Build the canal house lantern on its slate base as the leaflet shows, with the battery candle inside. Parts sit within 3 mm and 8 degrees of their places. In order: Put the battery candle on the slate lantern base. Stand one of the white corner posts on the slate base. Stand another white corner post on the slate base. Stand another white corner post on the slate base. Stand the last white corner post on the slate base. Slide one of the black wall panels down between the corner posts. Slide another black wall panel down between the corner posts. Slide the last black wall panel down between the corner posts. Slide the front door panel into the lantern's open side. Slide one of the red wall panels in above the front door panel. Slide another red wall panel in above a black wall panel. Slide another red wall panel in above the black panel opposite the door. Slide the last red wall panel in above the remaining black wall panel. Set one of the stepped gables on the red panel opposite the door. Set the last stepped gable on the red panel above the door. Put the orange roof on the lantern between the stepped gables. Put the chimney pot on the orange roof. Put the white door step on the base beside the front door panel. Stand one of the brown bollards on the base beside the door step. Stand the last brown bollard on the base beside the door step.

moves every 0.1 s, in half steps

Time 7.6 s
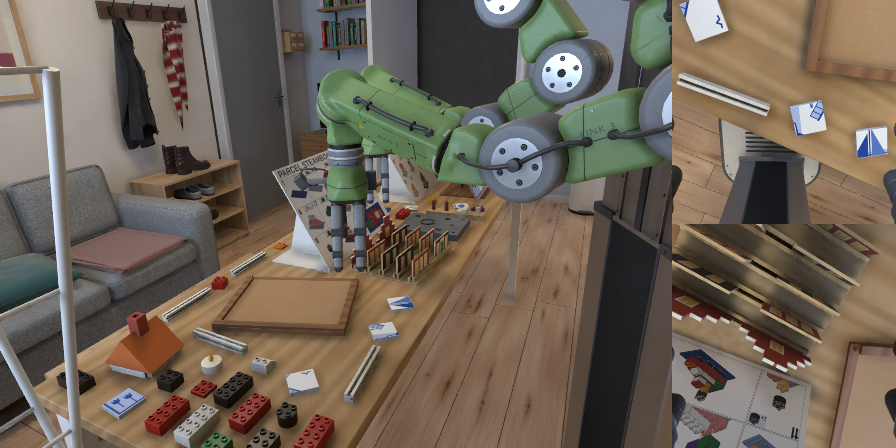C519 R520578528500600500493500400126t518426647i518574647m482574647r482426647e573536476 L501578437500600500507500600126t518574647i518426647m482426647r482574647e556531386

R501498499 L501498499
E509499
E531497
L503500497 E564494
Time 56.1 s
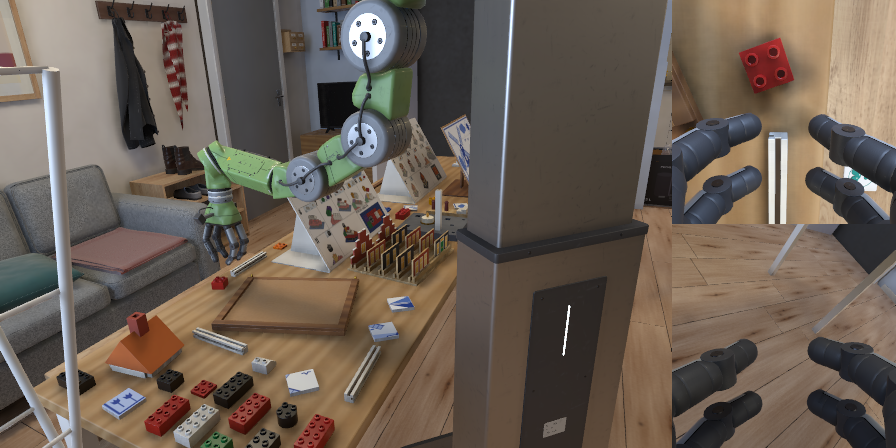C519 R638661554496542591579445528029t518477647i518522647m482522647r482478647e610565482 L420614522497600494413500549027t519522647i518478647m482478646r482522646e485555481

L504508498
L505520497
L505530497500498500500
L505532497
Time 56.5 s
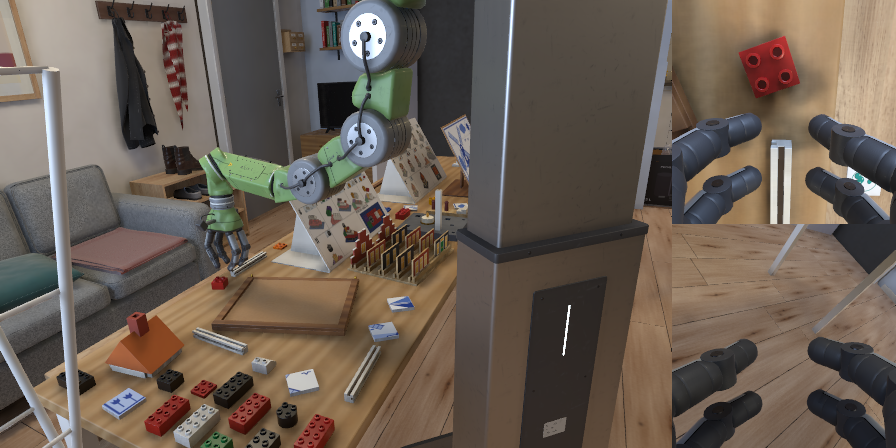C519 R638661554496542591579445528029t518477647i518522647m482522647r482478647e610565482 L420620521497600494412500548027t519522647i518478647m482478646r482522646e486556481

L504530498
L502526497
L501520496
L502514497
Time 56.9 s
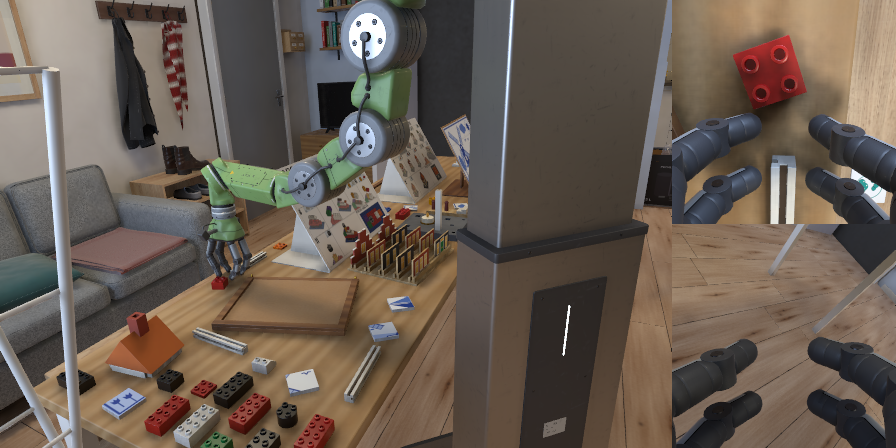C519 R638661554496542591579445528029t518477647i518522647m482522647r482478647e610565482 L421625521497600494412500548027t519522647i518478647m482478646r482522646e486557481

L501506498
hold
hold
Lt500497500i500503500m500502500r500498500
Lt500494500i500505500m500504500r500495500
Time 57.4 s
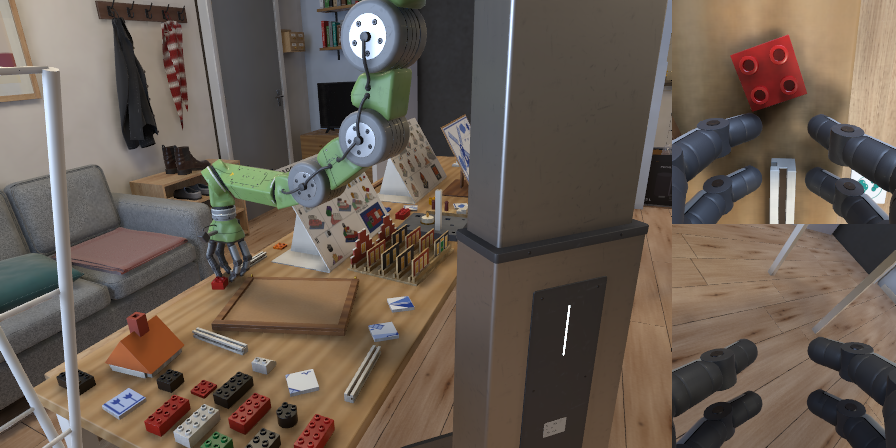C519 R638661554496542591579445528029t518477647i518522647m482522647r482478647e610565482 L420626521497600494412500548025t519520647i518480647m482479646r482521646e486557481

Li500505500m500504500
Lt500494500i500505500m500504500r500495500
Lt500495500i500505500m500504500r500495500
Lt500495500i500505500m500504500r500495500
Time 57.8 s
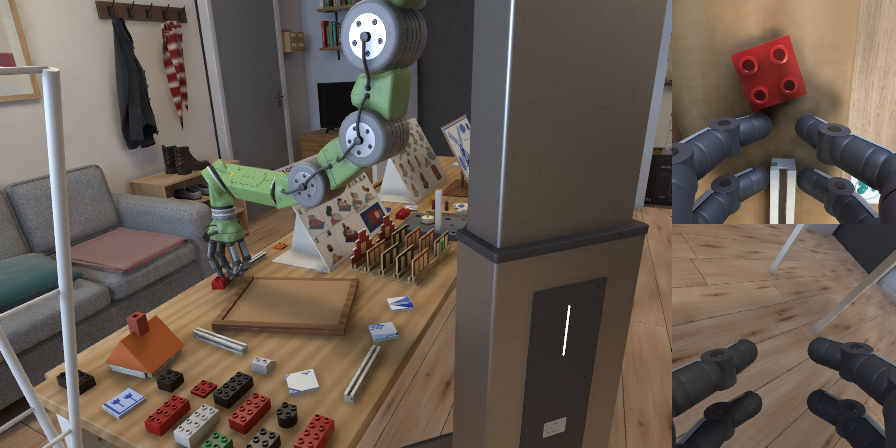C519 R638661554496542591579445528029t518477647i518522647m482522647r482478647e610565482 L420626521497600494412500548011t519513647i518485647m482484646r482516646e486558481

Lt500495500i500506500m500504500r500495500
Lt500495500i500506500m500505500r500495500
Lt500495500i500506500m500499500r500501500
L503500500t500495500i500506500m500499500r500501500
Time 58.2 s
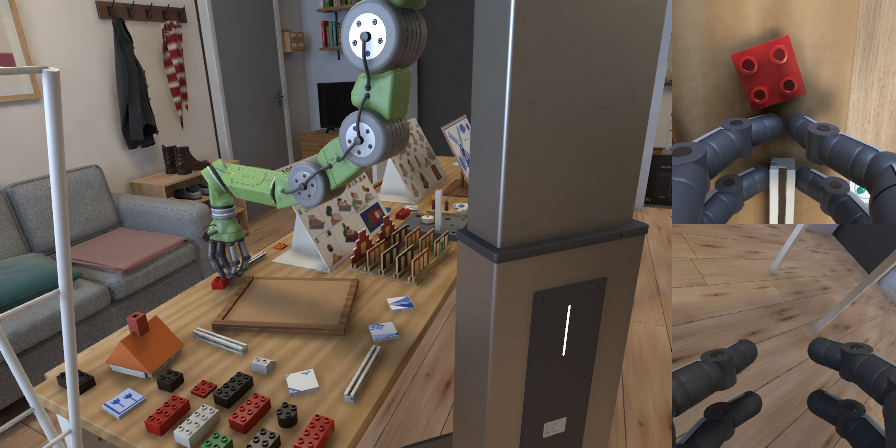C519 R638661554496542591579445528029t518477647i518522647m482522647r482478647e610565482 L421626521497600494412500548000t519507647i518492647m482484647r482514647e486557481

Lt500499499i500502499m500504499r500496499
hold
hold
L500490497505500497500
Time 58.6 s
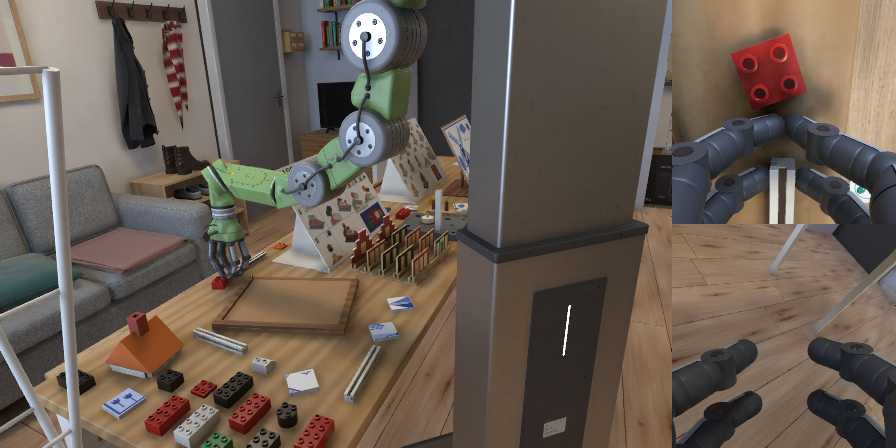C519 R638661554496542591579445528029t518477647i518522647m482522647r482478647e610566482 L421626521497600494412500548000t519507646i518493646m482485647r482514647e486557481

L500476497513500493500
L502452504526500487500
L507436513535500482500
L514432521539500480500
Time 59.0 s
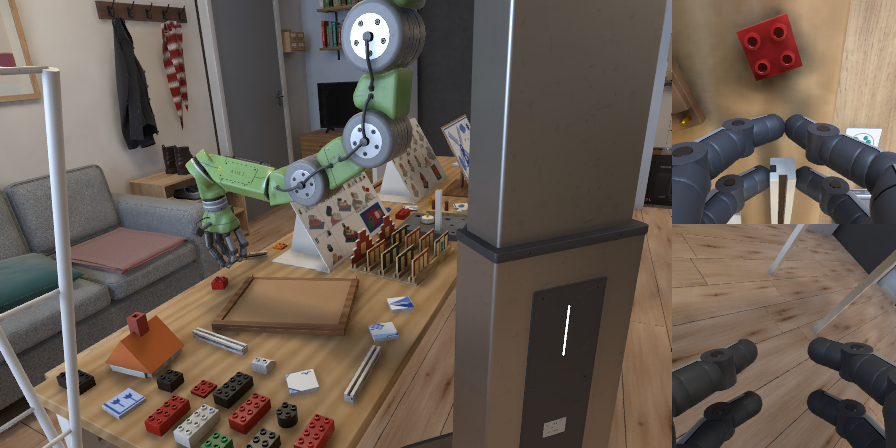C519 R638661554496542591579445528029t518477647i518522647m482522647r482478647e610565482 L422615523508599515412500548000t519507646i518493646m482485647r482514647e485556477

L518436529537500478500
L516454525529500482500
L511472519519500489500
L507488511509500495500
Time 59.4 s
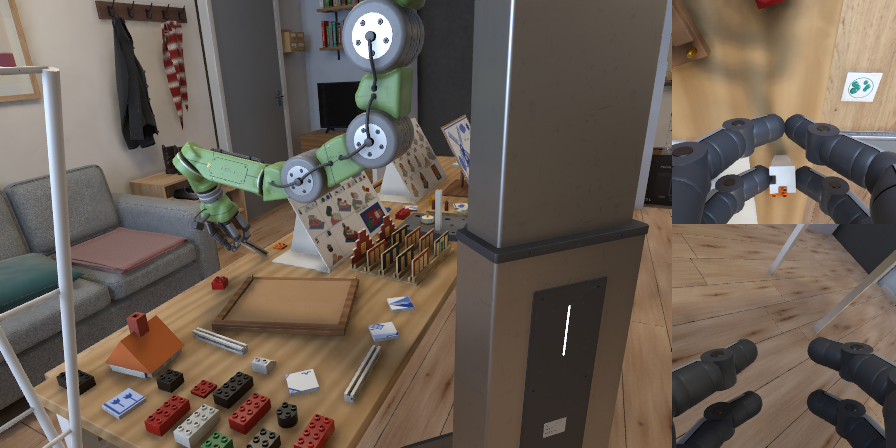C519 R638661554496542591579445528029t518477647i518522647m482522647r482478647e610566482 L425607529518593532412500548000t519507646i518493646m482485647r482514647e483553475

L503494502
hold
hold
L506488505492500504500t500497499i500504498m500507497r500493497
L512478517483500509500t500490495i500515493m500518492r500482492
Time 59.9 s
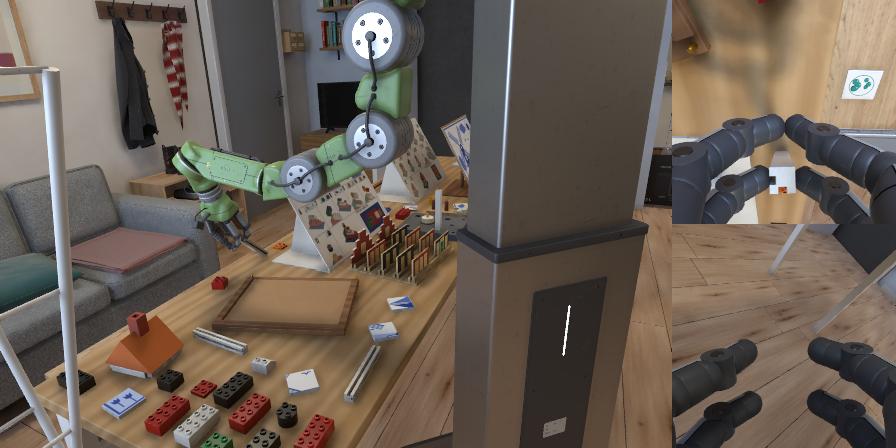C519 R638661554496542591579445528029t518477647i518522647m482522647r482478647e610566482 L425606529517594531412500548000t519507646i518493646m482485647r482514647e483553476

L518470529472500516500t500481490i500526484m500530484r500470484
L521466532468500518500t500480488i500528482m500532482r500468481
L516456525477496513500t500487494i500519490m500523490r500477489
L512446517488490503500t500495497i500508496m500513495r500487495
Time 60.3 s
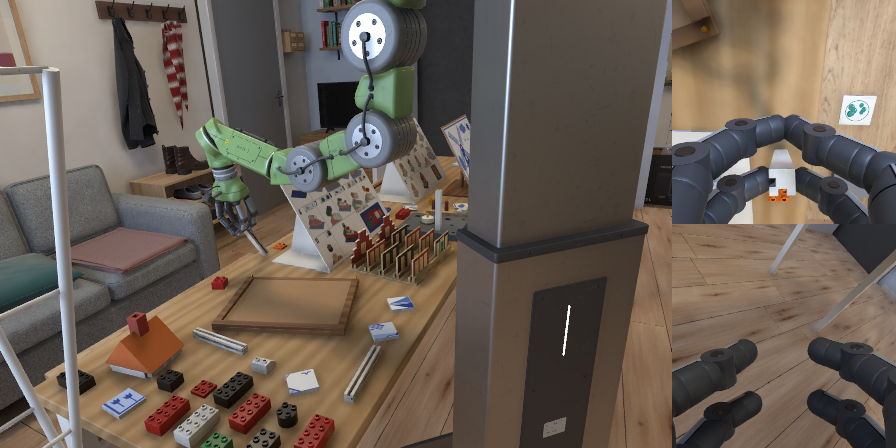C519 R638661554496542591579446528029t518477647i518522647m482522647r482478647e610565482 L428599535506599512412500547000t519505645i518495645m482487646r482512646e485549482

L513428523494472495500t500501500i500500499m500505499r500495499
L518412535495454493500i500500499r500495498
L529400548496442492500t500501500m500506498
L539394554496436489500i500501500
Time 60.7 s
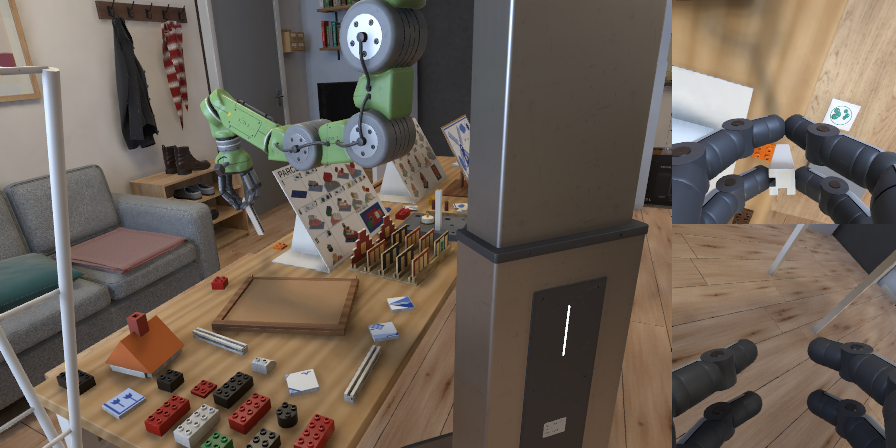C519 R637661554496542591579445528029t518477647i518522647m482522647r482478647e610565482 L432582542507599510402505519000t519507646i518493645m482485647r482513647e485537487

L546394554499438489500t500496497i500507497m500512495r500488495
L552400556500440490500t500486492i500520489m500525487r500475487
L561402558503440490500t500478487i500531480m500536478r500464478
L570404560506442487500t500484492i500522487m500529485r500471485e521444519
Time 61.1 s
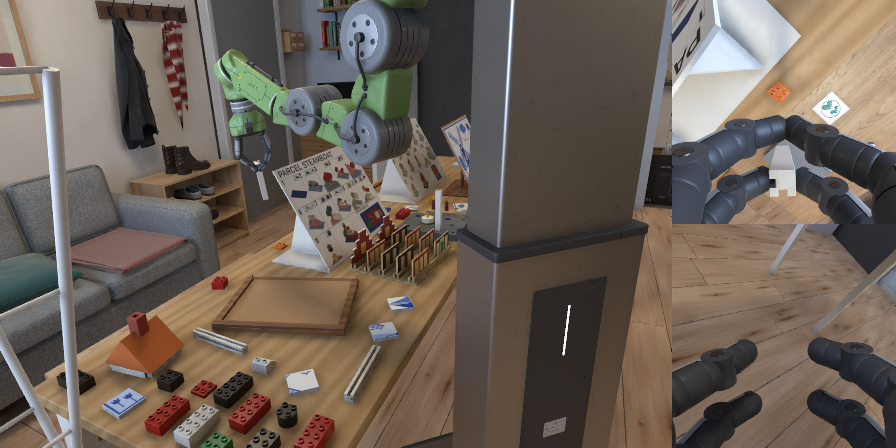C519 R638661554496542591579445528029t518477647i518522647m482522647r482478647e610566482 L443560555509599513404512474000t519505644i518495644m482487646r482512646e487521492

L579410562507444485500t500492496i500512494m500519492r500480492e521464522
L585416564507444485500t500499499i500502499m500509497r500490497e524472521
L592422564508446483500t500503501i500497501m500505499r500495499e527478521
L599428562509450482500t500502500r500494498e528482522
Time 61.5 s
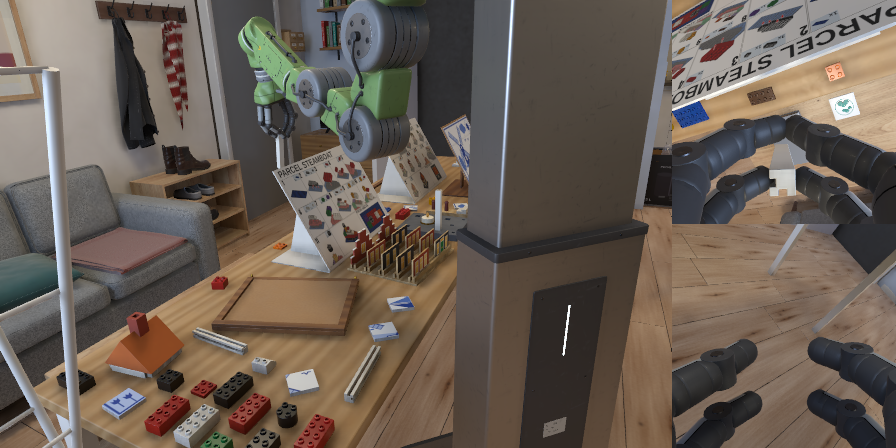C519 R638661554496542591579445528029t518477647i518522647m482522647r482478647e610565482 L461542569511597523425524439000t519507645i518494645m482486647r482513647e493514497

L603436560509450479500m500506498e529488525
L607442558507452478500t500496498i500506497m500512495r500488495e533488526
L611452557506454477500t500486493i500520489m500525487r500475487e536492526
L615460555503454477500t500478487i500530480m500536478r500464477e539494525
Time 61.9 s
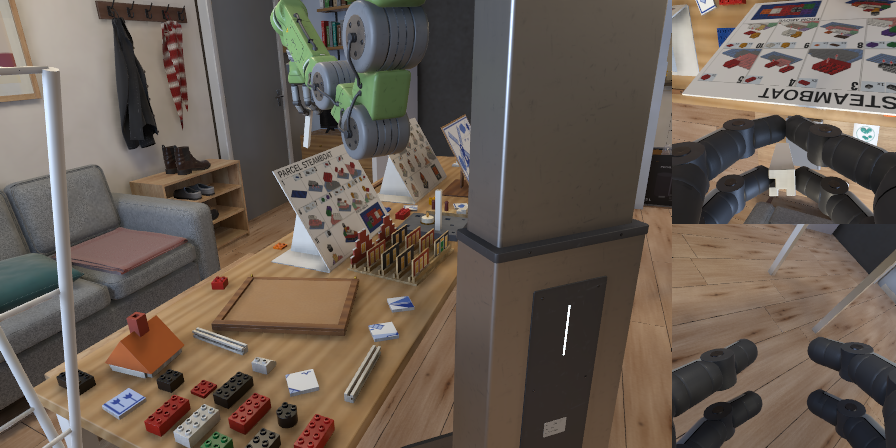C519 R638661554496542591579446528029t518477647i518522647m482522647r482478647e610565482 L484529583516593532455536418000t519506644i518495644m482486647r482513647e500511502

L613468548501458476500t500482490i500525484m500533481r500467481e539498525
L609478542500460477500t500489494i500516491m500524488r500476488e538500522
L608486537497462478500t500497498i500506497m500514494r500486494e541500519
L609494532496462476500t500503501i500497502m500505499r500495499e540498517
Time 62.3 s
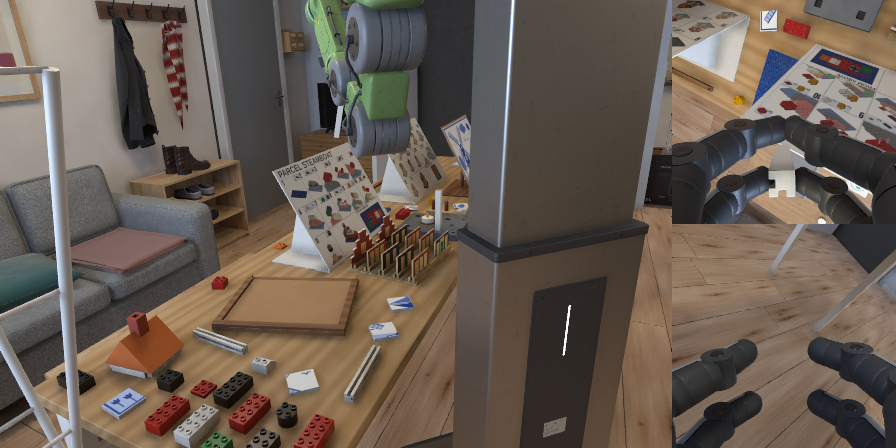C519 R638661554496542591579446528029t518477647i518522647m482522647r482478647e610566482 L508524593520591537488540409000t519506644i518495644m482486646r482512646e509510507

L620504528493458474500t500503501i500497502e546502513
L628514524487454472500i500497501e549502513
L628532519481454472500t500496498i500505497m500512495r500488495
L623548515477454474500t500486493i500519489m500525487r500475487
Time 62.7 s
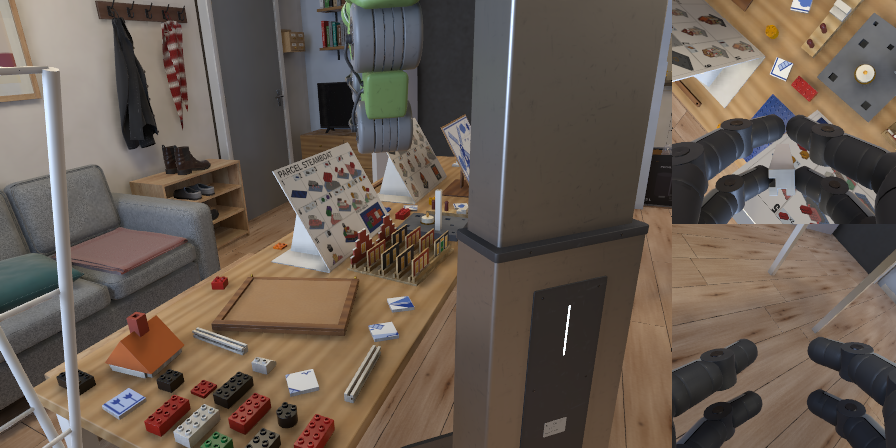C519 R638661554496542591579446528029t518477647i518522647m482522647r482478647e610565482 L535528599526590535525529408000t519508645i518493645m482485647r482513647e519510510

L615566512475454477500t500478487i500530480m500537478r500464477
L604582510472454478500t500482490i500525484m500533481r500467481
L591596510469456481500t500490494i500516491m500524488r500476488
L580606512470460484500t500497498i500506497m500514494r500486494e532530530
